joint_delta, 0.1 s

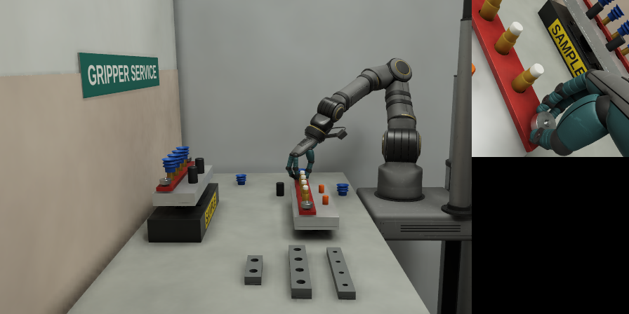R joints -76 -41 -55 143 -54 33 30, 367 92 90, 0 0 -100, 90 45 0, 18, tips 12 23 104, 21 51 106, 5 56 105. Torso joints 489. Base. Camera 437 1407 413, 9 -98 -20, -100 -9 -3

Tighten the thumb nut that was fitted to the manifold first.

R489486486495505508470501t499499500i499502500m500502500 B500500500
